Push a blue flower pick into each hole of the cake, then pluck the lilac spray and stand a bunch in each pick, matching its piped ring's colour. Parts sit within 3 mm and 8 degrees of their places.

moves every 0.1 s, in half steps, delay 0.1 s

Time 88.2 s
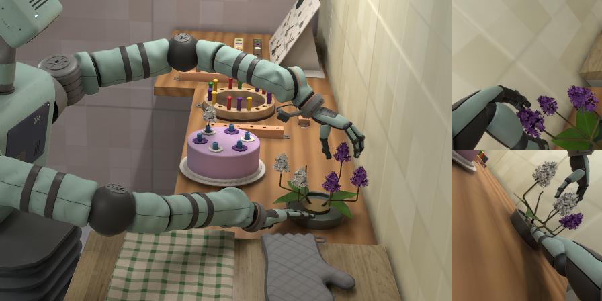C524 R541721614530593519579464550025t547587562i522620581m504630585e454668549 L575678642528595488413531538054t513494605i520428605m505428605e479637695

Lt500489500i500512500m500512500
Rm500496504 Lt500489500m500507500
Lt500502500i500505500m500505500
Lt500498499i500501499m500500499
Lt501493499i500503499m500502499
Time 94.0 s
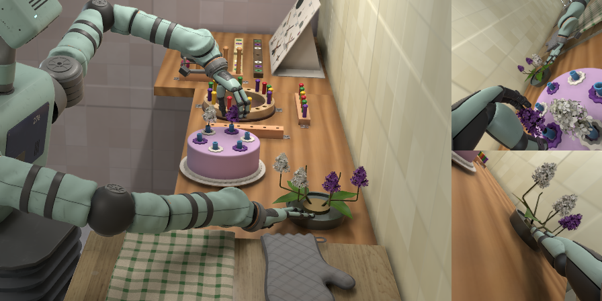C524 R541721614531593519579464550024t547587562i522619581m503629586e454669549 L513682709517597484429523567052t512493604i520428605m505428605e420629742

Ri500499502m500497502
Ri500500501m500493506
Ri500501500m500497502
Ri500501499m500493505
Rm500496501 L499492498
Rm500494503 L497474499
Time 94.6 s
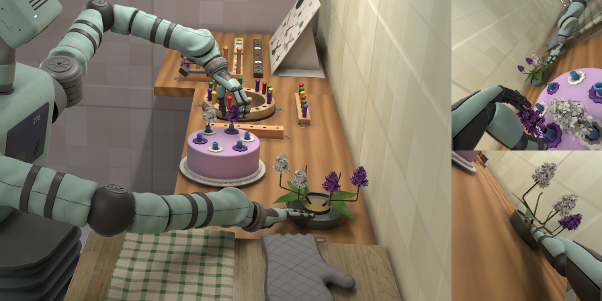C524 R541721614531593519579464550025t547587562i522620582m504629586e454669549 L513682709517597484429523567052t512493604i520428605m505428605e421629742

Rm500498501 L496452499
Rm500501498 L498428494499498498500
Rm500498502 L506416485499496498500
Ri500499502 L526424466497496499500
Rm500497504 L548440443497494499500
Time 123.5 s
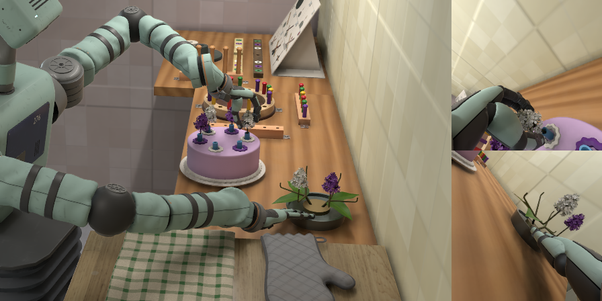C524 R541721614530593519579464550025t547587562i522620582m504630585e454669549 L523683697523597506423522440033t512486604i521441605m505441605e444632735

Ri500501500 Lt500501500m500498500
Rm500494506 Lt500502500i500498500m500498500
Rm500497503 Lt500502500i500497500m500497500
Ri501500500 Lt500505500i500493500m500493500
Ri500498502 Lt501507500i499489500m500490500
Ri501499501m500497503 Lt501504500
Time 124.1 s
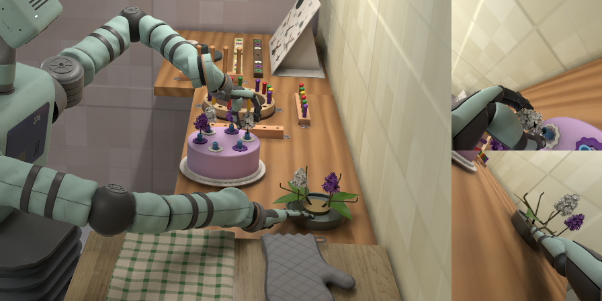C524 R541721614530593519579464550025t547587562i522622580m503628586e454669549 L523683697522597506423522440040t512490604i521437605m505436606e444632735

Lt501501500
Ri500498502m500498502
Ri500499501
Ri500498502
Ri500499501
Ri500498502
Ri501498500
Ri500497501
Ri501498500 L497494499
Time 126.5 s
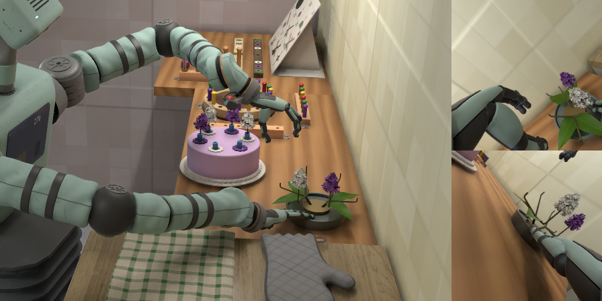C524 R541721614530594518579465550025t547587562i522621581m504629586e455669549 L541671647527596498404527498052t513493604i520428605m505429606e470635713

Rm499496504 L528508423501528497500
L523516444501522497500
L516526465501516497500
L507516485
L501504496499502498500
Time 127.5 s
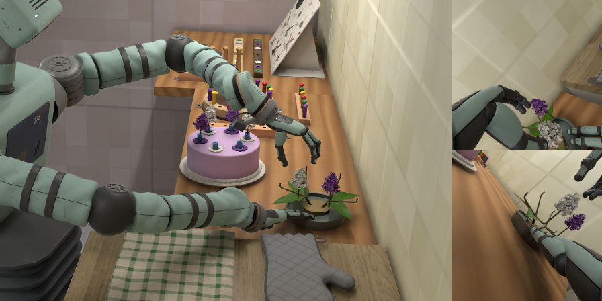C524 R541721614530594518579465550025t547587562i522620582m503628586e454668549 L549678628528596493407528522053t513493604i520428605m505428606e477640701

L503542497
Rm500497504 L503534497
Ri501500500 L501522497
Ri500499501 L499510498
hold
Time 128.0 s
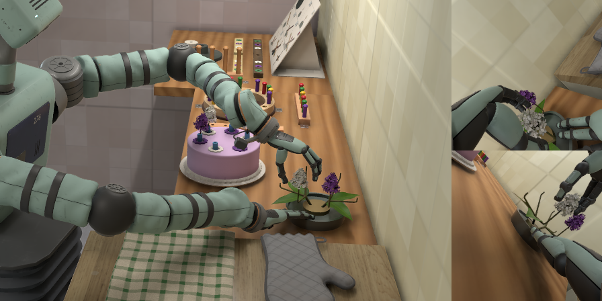C524 R541721614530594518579465550025t547587562i522622580m503629586e454668549 L550688628528596493407528522056t513495604i520426605m505427606e478646700

Ri500499500
Ri500499500m500497503
Ri500499501 Lt500497500i500503500m500503500
Rm500497504 Lt500491500i500508500m500509500
Lt500487500i500512500m500512500
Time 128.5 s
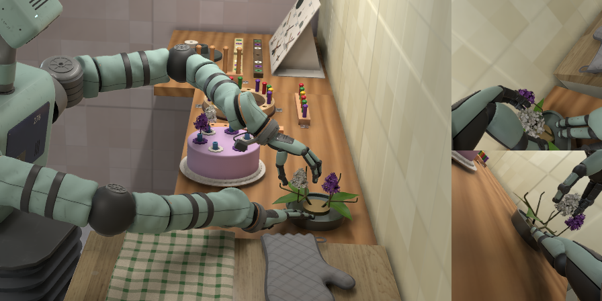C524 R541721614530594518579465550025t547587562i522620581m504629585e454668549 L550688628528596493407528522055t513494604i520427605m505427606e478646700

Lt500488500i500512500m500512500
Rm500494506 Lt500501500i500510500m500506500
Rm501494507 Lt500503500i500505500m500506500
Rm501494506 Lt500498499i500500499m500501499
Rm501496504 Lt501490499i500501500m500503499
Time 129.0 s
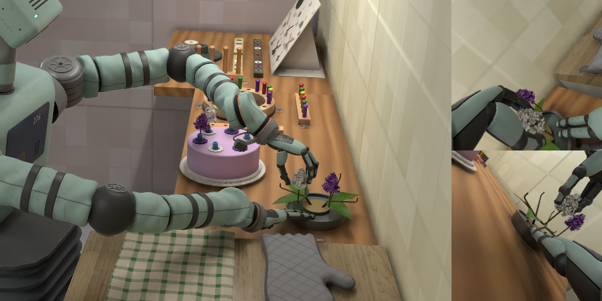C524 R541721614530594518579465550025t547587562i522620581m503629586e454668549 L550688628528596493407528522035t513488605i520440606m505440606e478646700

Rm500495505 Lt501485498i500503499m500504498
Rm500496503 Lt501486498
L497494499t501486498i499506499m500507498
L497482499
Rm500497503 L496466501
Rm500498503 L486454509
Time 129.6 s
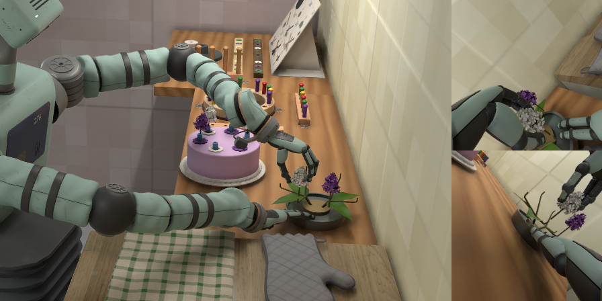C524 R541721614530594518579465550025t547587562i522621581m504628585e454668549 L550686628528596493407528522033t513486604i520440605m506441605e478645700

L476448523498498501500
L456456545499496503500
Rm500496505 L439472563499494504500e460470562
L432482572499492504500
L429486575499492504500
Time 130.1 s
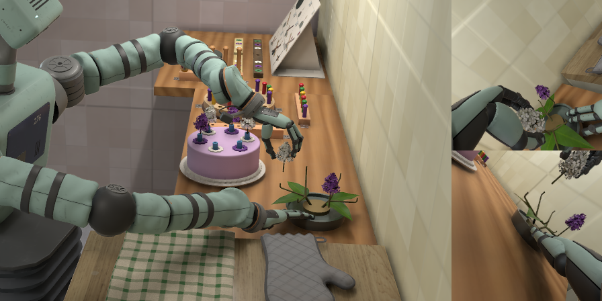C524 R541721614530594518579465550025t547587562i522621581m504629585e454668549 L541677637527596493406528519033t513486604i520440605m506441605e472638711

L429488575499492504500
L429488575499492504500
L429488575499494504500
L429490575500494506500
L430488575500492506500
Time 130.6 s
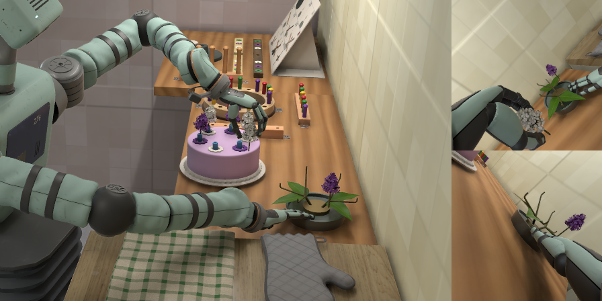C524 R541721614530594518579465550025t547587562i522620581m504629586e454669549 L520674660524597494404525512033t513486604i520440605m506441605e453633730

L432488572499492504500
L438494566499494504500
L447502556499496504500
L464512538501496504500
L481520517
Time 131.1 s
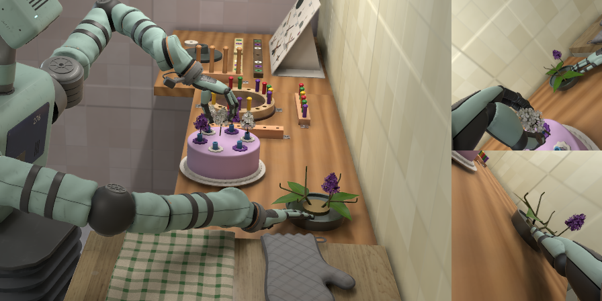C524 R541721614530594518579465550025t547587562i522620581m504629586e454669549 L505673677522597494403522506033t513486604i520440605m506441605e428627740

Rm500496504 L491514505501498502500
hold
hold
hold
L498506501498500501500t500489498m500505499
L499516503494500502500t500490499i500505499m500504499
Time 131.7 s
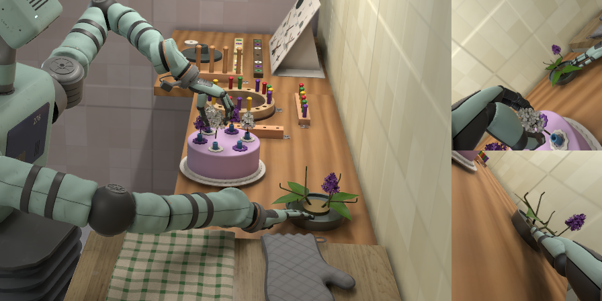C524 R541721614530594518579465550025t547587562i522620581m504629586e454669549 L503676679521598495402521505033t513486604i520440605m506441605e424627741

L499518503t500491499i500504499
L497514499t500492499
Rm499497504 L497510499497500499500t500492499i499503499m500504499
L496506499496500499500t500493499
L496506499m500503499
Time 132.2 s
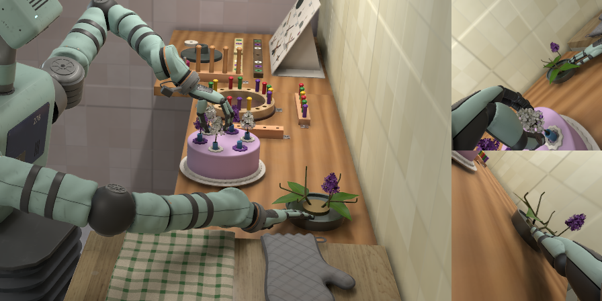C524 R541721614530594518579465550025t547587562i522620581m504629586e454669549 L503681680520598491402521504033t513486605i520440605m506441605e424627741

L498506501
L499504498
hold
hold
Rm500495504 L497496499
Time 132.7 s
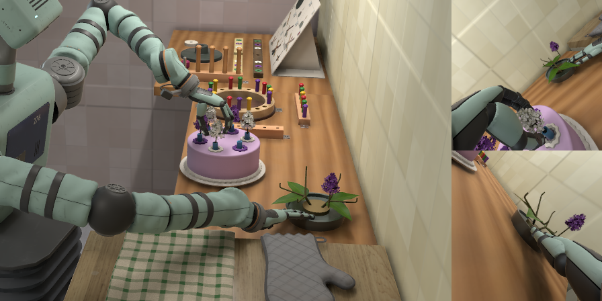C524 R541721614530594518579465550025t547587562i522620581m503629585e454669549 L503682680520597490402521504033t512486604i520440605m506441605e424627741

Lt501495500i500502500
Rm500496503 Lt500498500i500501500m500501500
Rm500496504 Lt500501500i500499500m500499500
Ri500500501 Lt500501500i500499500m500498500
Lt500502500i500498500m500498500
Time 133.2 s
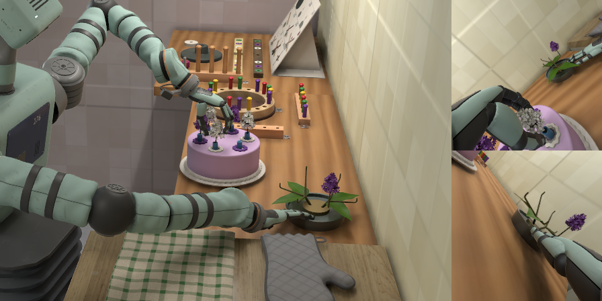C524 R541721614530594518579465550025t547587562i522621581m503628585e454669549 L503682680520597490402521504035t512487605i520439605m506440606e424627741

Lt500502500i500497500m500497500
Ri500500501m500496505 Lt500505500i500493500m500493500
Ri500499502 Lt500506500i500491500m500490500
Ri500498502 Lt500504500
Ri500499502m501497503
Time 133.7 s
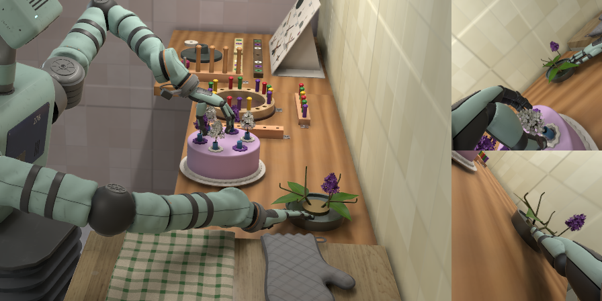C524 R541721614530594518579465550025t547587562i523622580m503628586e454669549 L503682680520597490402521504046t512492605i520433605m506433606e424627741

hold
Ri500500499
Ri500499502 Lt500499500
hold
Ri500499501
L497494499
L496474499
Rm500497504 L497450499499500498500
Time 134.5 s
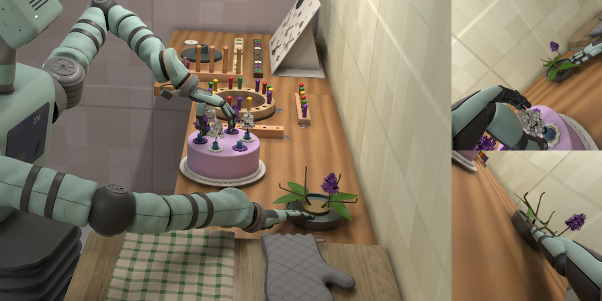C524 R541721614530594518579465550025t547587562i523621581m504628586e454669549 L503682680520597490402520504052t512493605i520429605m506428606e424627741

L506430492501504497500
Ri499499501m500497504 L516420480501506497500
Rm500497503 L539436459501510497500
L563458438501512496500
Ri500499500m500498503 L575482428502510495500
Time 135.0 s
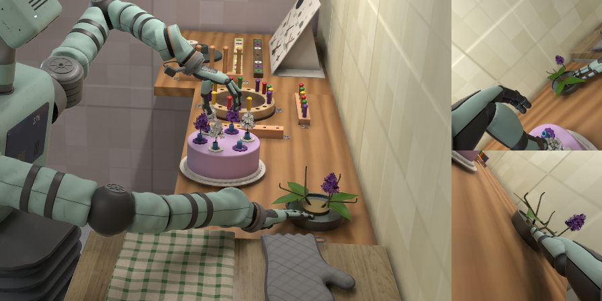C524 R540721614530594518579465550025t547587562i522620581m504629586e454669549 L507666675521597490403522508051t512493605i520429605m506428606e428627740

Rm500497503 L578496425502510495500e605516455
L578502425502512495500e596512448
Rm500498502 L576504425502512493500
Ri500501500m500497503 L577506427502512493500
L577506427502512493500
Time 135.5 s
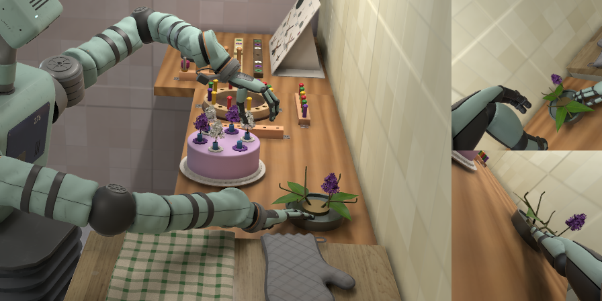C524 R541721614530594518579465550025t547587562i522620581m504629585e454668549 L529664656523597489405525519051t512493605i520429605m506428606e455631727

Rm499496504 L576506425502510493500
Ri500499501 L578506425502510493500
L578508425502512493500
Ri500498501m500496505 L577510427502512493500
L571518436502510493500
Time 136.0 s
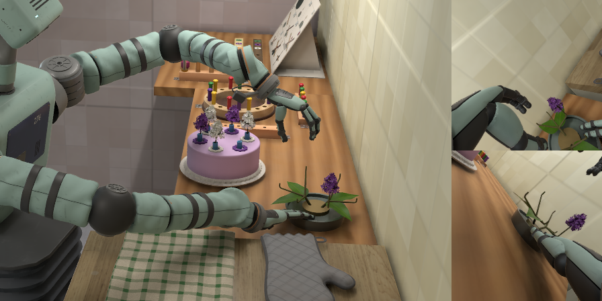C524 R541721614530594518579465550025t547587562i522621581m504629585e454668549 L550667636525596488409528530051t512493605i520429605m506428606e473637708

Ri501499502 L562528445502508493500e534524425
Ri501499502 L542536462501508496500
L523536480501506496500
Ri500499501m499496504 L508524493
L501506497
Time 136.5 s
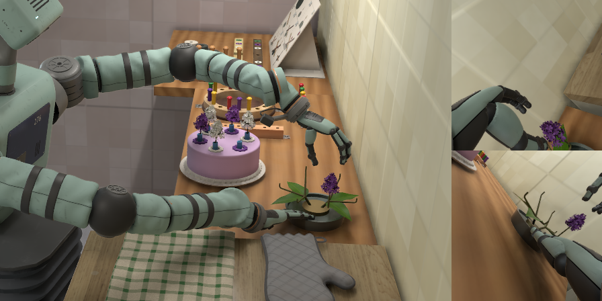C524 R541721614530594518579465550025t547587562i523620582m504629586e455669549 L564674623527595487412530537051t512493605i520429605m506428606e481643692

hold
hold
L499514496t500502500i500498500m500498500
L497530492
L500540494
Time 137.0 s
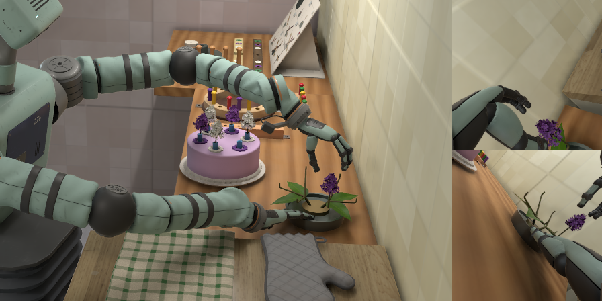C524 R541721614530594518579465550025t547587562i523620582m503629586e454669549 L565677623528595488413531538052t512493605i520428605m506428606e481645691

Rm500497504 L502540495
L502534495
L501524497
L499512498
hold
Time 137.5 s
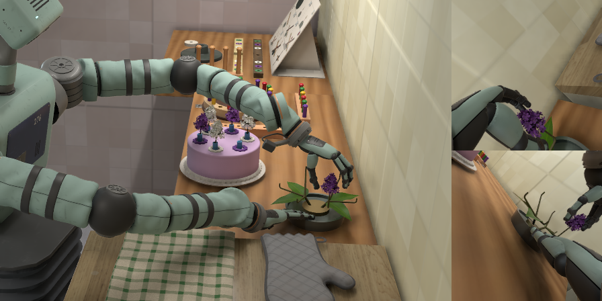C524 R541721614530594518579465550025t547587562i523620582m504629586e454669549 L567688622528595488413531538055t512494605i520427605m506427606e482650690

Ri499500500
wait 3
Ri501500500 Lt501495500i500506500m500506500
Lt501490500i500511500m500511500
Lt500489500i500512500m500512500
Rm500496504 Lt500489500i500512500m500512500
Lt500502500i500506500m500506500
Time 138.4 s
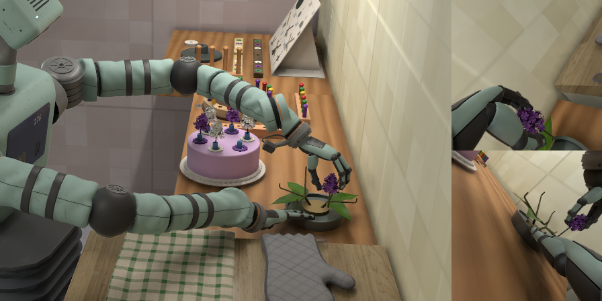C524 R541721614530594518579465550025t547587562i523621581m504629586e455669549 L567688622528595488413531538037t513487605i520438605m506437606e482650690

Rm500496503 Lt500500499i500501500m500501500
Lt500494499i499502499m499501499
Rm500497503 Lt501488498i499503499m499503498
Rm500497503 Lt501486498i499505499m499505498
Ri499500500m500498503
Rm500497503 L497486499t501486498i499507499m500506499
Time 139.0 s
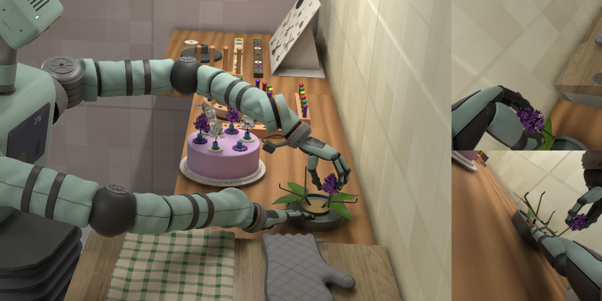C524 R541721614530594518579465550025t547587562i523621581m503629585e455669549 L567688622528595487413531538033t512486604i520440605m505441605e482651690

Ri500499501 L497470499
Ri500499501m500496504 L490454508
Rm500496505 L476448523i499508498
Ri500499501 L461452545501500502500
L443468568501500504500e467472577
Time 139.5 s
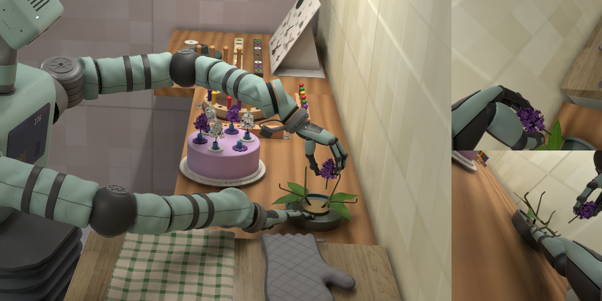C524 R541721614530594518579465550025t547587562i522621581m503629585e455669549 L564679625528595488413531538032t512485604i520440605m505441605e481647693

Rm500496504 L432482580499500504500e455474590
L428486586499500504500
L428488586502500506500
L428490586502500506500
Rm501496505 L427490584500500506500
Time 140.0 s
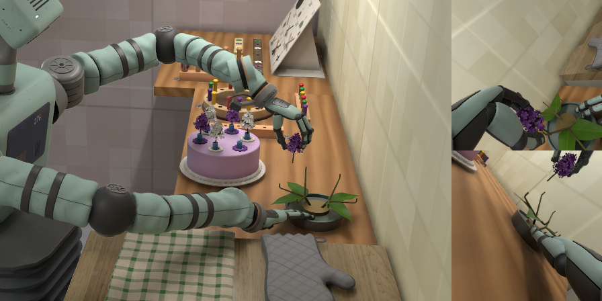C524 R541721614530594518579465550025t547587562i522620581m503629586e454669549 L548675645526596488412529538032t512486604i520440605m505441605e468640717

L428492586
L428490586502500506500
Rm500496504 L430488585502500506500
L434492580
L440498571499500504500
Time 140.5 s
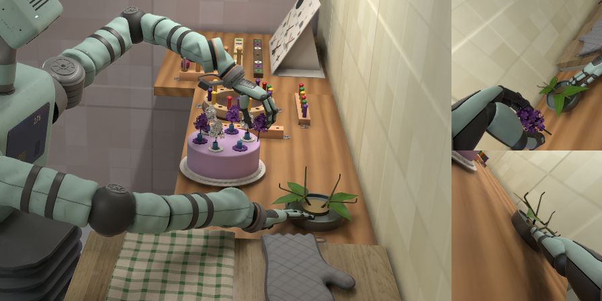C524 R541721614530594518579465550025t547587562i522620581m504629586e454669549 L527672671523597488411526537032t512486604i520440605m505441605e445633735

Ri500501500 L454506556
Rm501497504 L471516533501500504500
L484518516
Ri500501499 L493510504
Ri500499500m501497503
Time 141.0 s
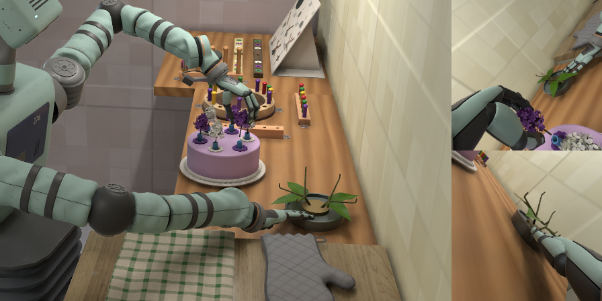C524 R541721614530594518579465550026t547587562i522622580m504629586e454669549 L518675682521597488410524538032t512486604i520440605m505441605e430628740

hold
Ri500499501
Rm500496504 L499498498t500489499i499506499m501504499
L497502499503500497500t499491499m501503499
L498506501t499492499i499505499
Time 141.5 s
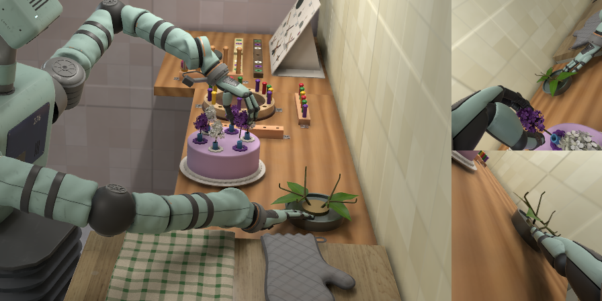C524 R541721614530594518579465550025t547587562i522621581m504629585e454669549 L518676682520597488410523538032t512486605i520440605m505441605e430628740

L498508501t500492499m500502499
L499510498t501493499
L497512499i500504499
Rm499497504 L497512499
L497508499t501493499
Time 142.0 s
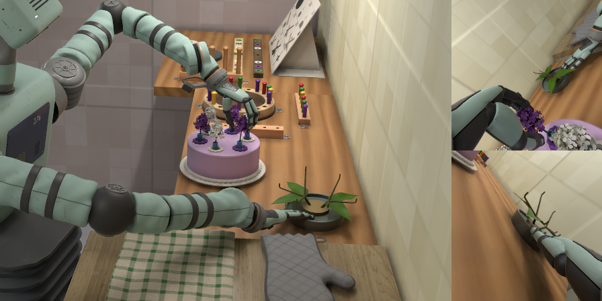C524 R541721614530594518579465550025t547587562i522621581m504629586e454669549 L518680682521597490411524538033t511486605i520440605m506441605e430629740

L497506499t501494499
Rm500497503 L497506499
L497506499
hold
Rm500496504
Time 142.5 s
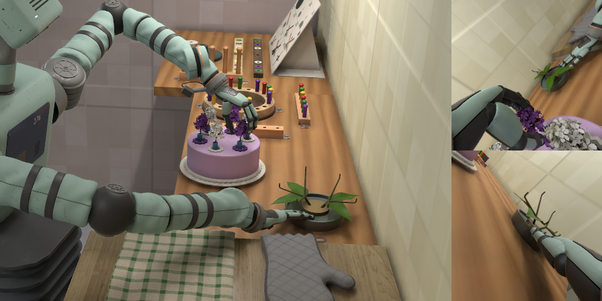C524 R541721614530594518579465550025t547587562i522621581m504629585e454669549 L518683682522597490411524538033t512486604i521440605m506441605e431629740

Ri500499501 Lt501494500
hold
Lt501497500i499502500m500501500
Lt500500499i500499500m500500501
Lt500501500m500499500
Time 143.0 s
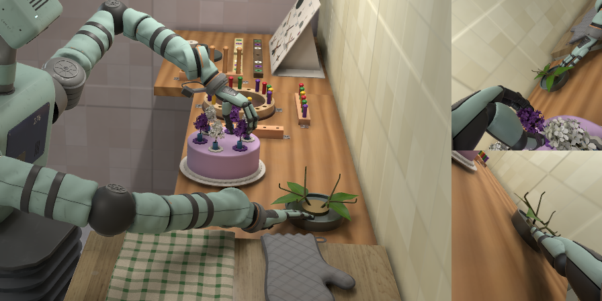C524 R541721614530594518579465550025t547587562i522621581m504629586e454669549 L518683682522597490411524538034t512487605i521440605m506441605e431629740

Lt500502500i500498500m500498500
Lt500502500i500498500m500497499
Lt500503500i500497500m500497500
Lt500507500i500490500m500490500
Lt501505500
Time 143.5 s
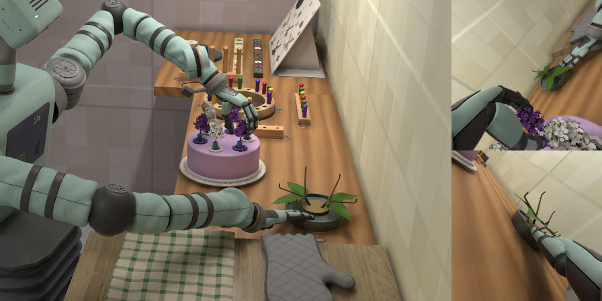C524 R541721614530594518579465550025t547587562i522621581m504629586e454669549 L518683682521597490411524538040t512490604i521437605m506437605e431629740

Lt501502500
Lm500497500
Rm499497504
hold
hold
R495486498 L497478499
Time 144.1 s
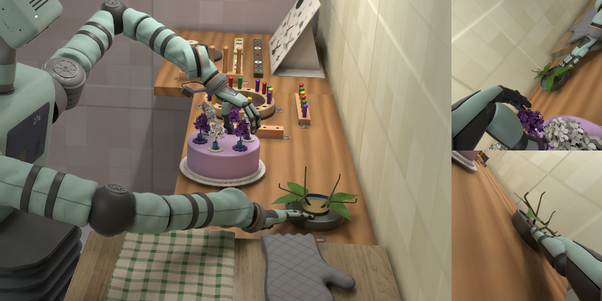C524 R541721614530594518579465550025t547587562i522621581m503629586e454669549 L518683682521597490411524538052t513493605i521428605m506429605e431629740

R490472495m500497503 L496456499
R474464486m500498503 L494438500
R456464477m500502498 L488424502
R445466470m500503497 L469422508
R445466470 L453426516
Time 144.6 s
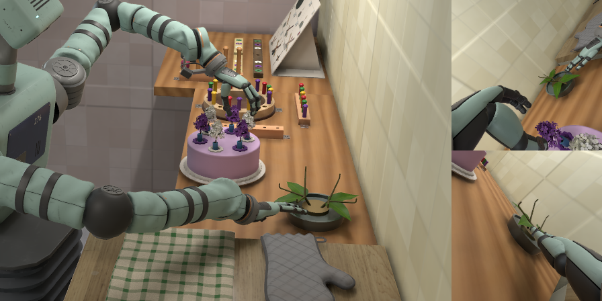C524 R536715612530594518580465550024t547587562i522620582m503627589e454665541 L517671683521597490411524538052t513493605i521428605m506429605e427627740

R451470474 L446436521e446492508
R462478481 L444446521
R480488490 L453458518
R492496496 L466470512
L483482506
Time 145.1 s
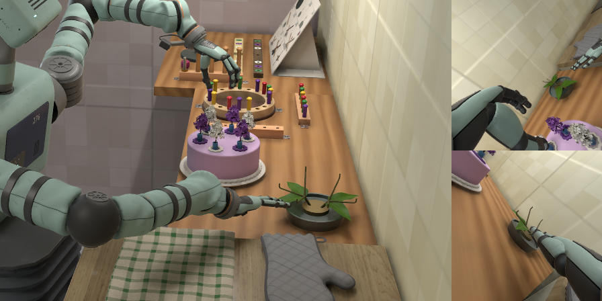C524 R526709606530594518580465550025t547587562i522620582m503629586e450662528 L503654689522597490411524538052t513493605i521428605m506429605e412624741

hold
hold
hold
L496496499
hold
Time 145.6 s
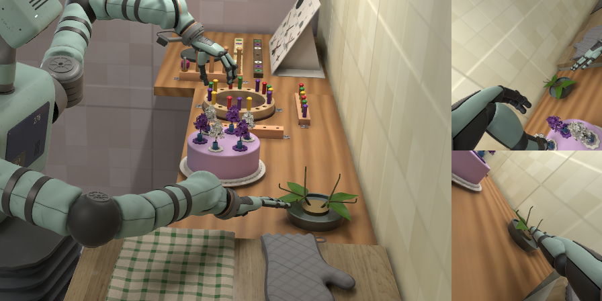C524 R526709606529594518580466550025t547587562i522620582m503629586e450662528 L502653689521597490411524538052t513493605i521428605m506429605e410624741

hold
hold
hold
hold
hold
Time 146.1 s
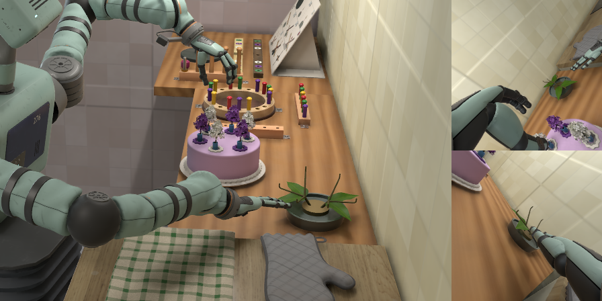C524 R526709606529594518580466550025t547587562i522620582m503629586e450662528 L502653689521597490411524538052t513493605i521428605m506429605e410624741

hold
hold
hold
hold
hold
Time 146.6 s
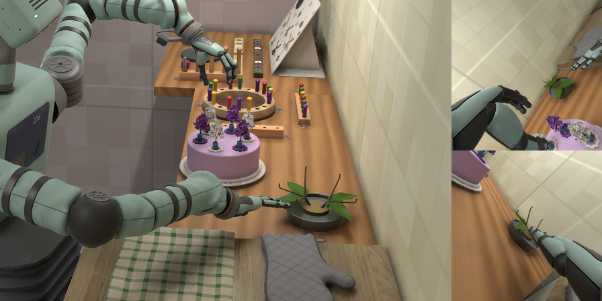C524 R526709606529594518580466550025t547587562i522620582m503629586e450662528 L502653689521597490411524538052t513493605i521428605m506429605e410624741

done
